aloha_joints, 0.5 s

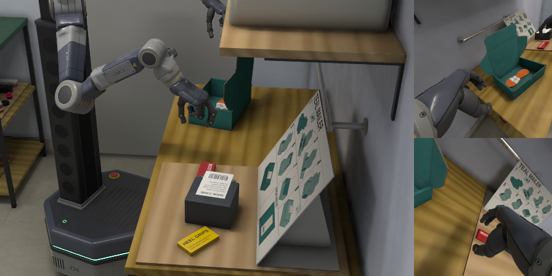R joints 49 46 -47 91 41 -83 -4, 562 -287 135, 2 1 -100, 97 23 2, 57, tips 15 11 124, 24 82 125, 7 83 125, -10 40 66, -22 39 60. L joints 103 76 -93 128 83 -44 18, 394 239 194, 13 -37 -92, -97 16 -20, 40, tips 15 -20 124, 24 -74 125, 6 -74 125, -10 -41 66, -21 -39 59. Torso joints 550. Base. Camera 1251 -1682 985, -37 78 -50, 90 43 1
[1.797, 1.324, -1.620, 2.232, 1.449, -0.773, 0.308, 0.41, 0.015, -0.020, 0.124, 0.024, -0.074, 0.125, 0.006, -0.074, 0.125, -0.010, -0.041, 0.066, -0.021, -0.039, 0.059, 0.863, 0.811, -0.817, 1.591, 0.713, -1.443, -0.067, 0.59, 0.015, 0.011, 0.124, 0.024, 0.082, 0.125, 0.007, 0.083, 0.125, -0.010, 0.040, 0.066, -0.022, 0.039, 0.060, 0.550, 0.000, 0.000, 0.000]

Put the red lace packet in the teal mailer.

[1.797, 1.324, -1.620, 2.233, 1.449, -0.773, 0.308, 0.41, 0.015, -0.020, 0.124, 0.024, -0.074, 0.125, 0.006, -0.075, 0.126, -0.010, -0.041, 0.066, -0.021, -0.039, 0.059, 0.793, 1.033, -0.704, 1.083, 0.884, -1.313, -0.392, 0.59, 0.015, 0.011, 0.124, 0.024, 0.082, 0.126, 0.007, 0.083, 0.125, -0.010, 0.040, 0.066, -0.022, 0.039, 0.059, 0.550, 0.000, 0.000, 0.000]
